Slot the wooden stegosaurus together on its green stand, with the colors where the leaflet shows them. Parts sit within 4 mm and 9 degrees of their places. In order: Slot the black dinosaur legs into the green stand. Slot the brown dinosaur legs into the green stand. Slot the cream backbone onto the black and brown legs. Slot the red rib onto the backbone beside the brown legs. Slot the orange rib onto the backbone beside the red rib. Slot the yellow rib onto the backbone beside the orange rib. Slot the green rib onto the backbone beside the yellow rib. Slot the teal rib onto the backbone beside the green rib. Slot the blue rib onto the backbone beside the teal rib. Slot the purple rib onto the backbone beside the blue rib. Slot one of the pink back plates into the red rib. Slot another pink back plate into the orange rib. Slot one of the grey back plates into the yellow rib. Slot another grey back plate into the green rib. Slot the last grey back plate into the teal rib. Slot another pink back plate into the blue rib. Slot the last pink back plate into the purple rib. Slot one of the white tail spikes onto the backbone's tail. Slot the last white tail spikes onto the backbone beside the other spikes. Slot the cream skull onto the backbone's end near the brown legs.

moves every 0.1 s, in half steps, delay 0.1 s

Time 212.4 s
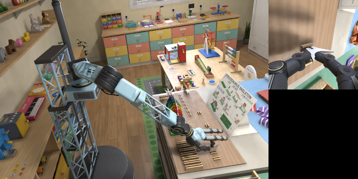C529 R581749504568573506573432507005t500484675i530609669m500512678r470607671e451617503

R492394525i500495503r500496502
R489396538i500496502r500498501
R483404556i500500499r500498501
R476414570i500498501r500497501
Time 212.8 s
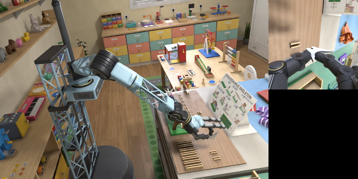C529 R579728511568573506573431506005t500484675i530603673m500512678r470604672e449597509

R472428585i500496502
R470444594i500494503r500497502
R468458603i500496502r500495502
R465470606i500497501r500496502
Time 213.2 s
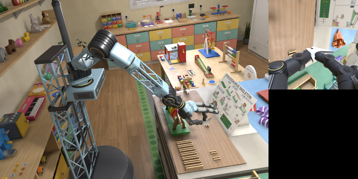C529 R573716529568573506572431507005t500484675i530599675m500512678r470600675e451577523

R465476606i500497501r500498501
R465478608i500497501r500497501
R465480608i500498501r500498501
R463478608
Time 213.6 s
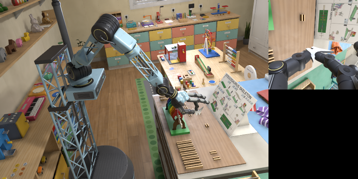C529 R566711551568573506572431506005t500484675i530595676m500512678r470595676e455563541

R465480608
R465478608
R464480610
R464478610500502502500e504458592
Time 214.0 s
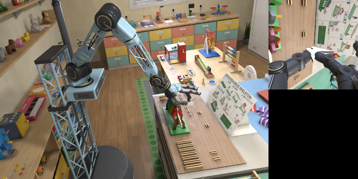C529 R559707572568573506572431506005t500484675i530595676m500512678r470596676e458554559

R463480608e502462588
R465478606e498464589
R465480608e496468590
R466478610e492470591
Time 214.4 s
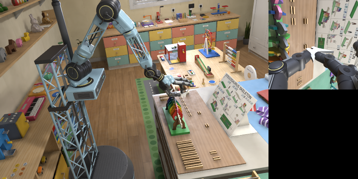C529 R552702594568573506573432506005t500484675i530595676m500512678r470596676e457546577

R463480608e487472590
R463478608e485474588
R463478608e480476585
R465478608e478478584
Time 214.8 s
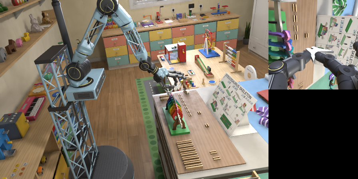C529 R545698616568573506573432506005t500484675i530595676m500512678r470596676e454541594

R465482608e477482582
R463486608e481486581
R463502606e494498576
R466520601e511512569
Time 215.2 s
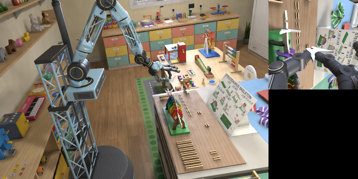C529 R537695637568573505573432506005t500484675i530595676m500512678r470596676e451538610

R476556576e549538554
R486584545e579560536
R496592517500502500500e589570517
R499580504
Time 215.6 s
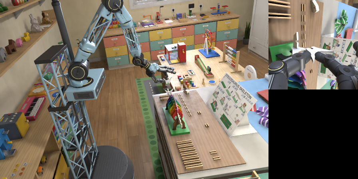C529 R534710649568573505573432506005t500484675i530595676m500512678r470595676e464548619

R498558500
R498538499
R500518498
hold
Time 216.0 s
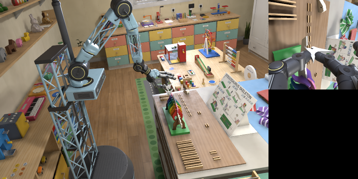C529 R534718649568573505573432505005t500484675i530595676m500512678r470595676e472556619

hold
hold
hold
R500502500
R500506500499500502500
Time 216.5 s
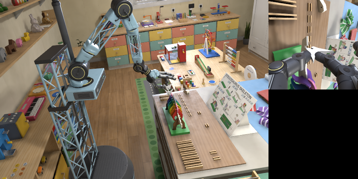C529 R534718649568573505573432505005t500484675i530595676m500512678r470595676e472556619

R500512500
R500512500
R500512500
R502510500
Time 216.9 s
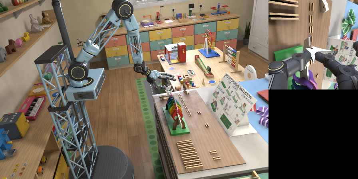C529 R534721649567574504574433506005t500484675i530595676m500512678r470595676e473557620

R502512500t500513494m500482492
R500512500
R500512500
R498512500
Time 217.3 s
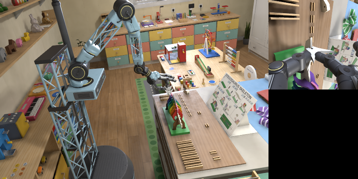C529 R534723649567574504574433506005t500484675i530595676m500513678r470595676e475559620

R500512498
R500510498
R500510498
R500510500
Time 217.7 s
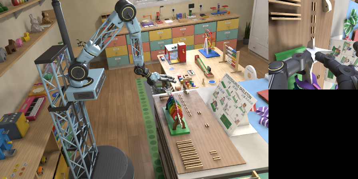C529 R534725648567574504574433506005t500484675i530595676m500513678r470595676e477561620

R500512500
hold
hold
hold
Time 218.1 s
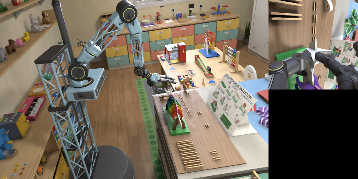C529 R534727649567574504574433506005t500484675i530595676m500513678r470595676e478563620

hold
Rt500512495
Rt500506498m500491497
Rt500499500m500499500
Rm500501500
Rt500499500
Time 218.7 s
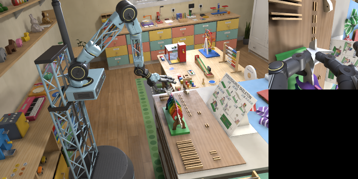C529 R534727649567574504574433506008t500483675i530595676m500514678r470595676e478563620

Rt500499500
Rt500498500m500501500
Rt500497500m500502500
Rt500497499m500502499
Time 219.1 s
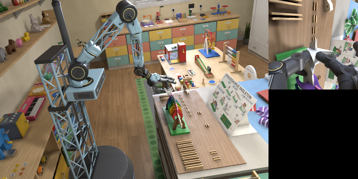C529 R534727649567574504574433506011t500481675i530595676m500516678r470595676e478563620

Rt500499500i500502499r500502499
Ri500516492m500502500r500515491
R489490499t500497501i500519489m500505501r500520488
R475472498t500499501i500516490m500502501r500521486
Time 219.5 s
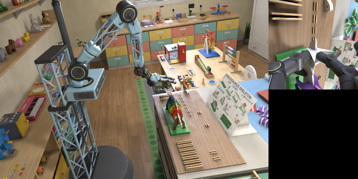C529 R534727649567574504574433506015t500480675i530605672m500518678r470604672e478562620

R471446499t500496500i500511492m500504500r500514490
R478424501t500493500i500511491m500507500r500509493
R505420511502496508500t500490500i500509493m500510500r500506495
R538430528502490516500t500490500i500506495m500509500
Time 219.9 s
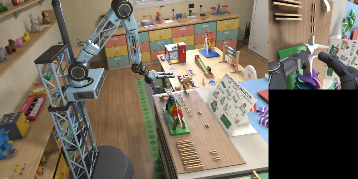C529 R529715649567574505574433506026t500474676i530620661m500524678r470622659e466550619

R568464543504484524500
R583504553505480530500i500501499
R586534555506480532500
R586546555505480530500
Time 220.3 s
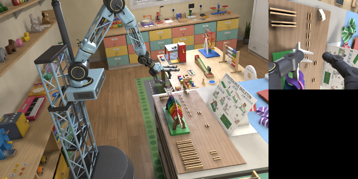C529 R542711657553584513583446513041t500466676i530624658m500531678r470624657e465550622

R583548553505480530500i500502498
R583550553505482530500
R585550553505484530500
R584552555505484528500
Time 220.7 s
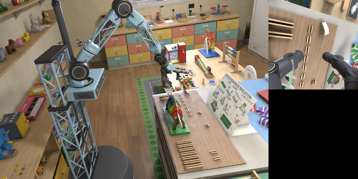C529 R559721668532592521590464523042t500466676i530623659m500531678r470624657e476564633

R581550552503484528500
R576548549502486526500
R571544546502486524500
R566544541503488522500e554614526
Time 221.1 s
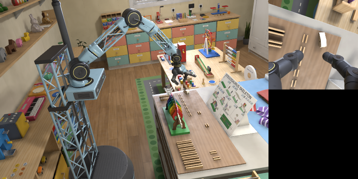C529 R574732679510596525593482532042t500466676i530623659m500531678r470624657e489586641

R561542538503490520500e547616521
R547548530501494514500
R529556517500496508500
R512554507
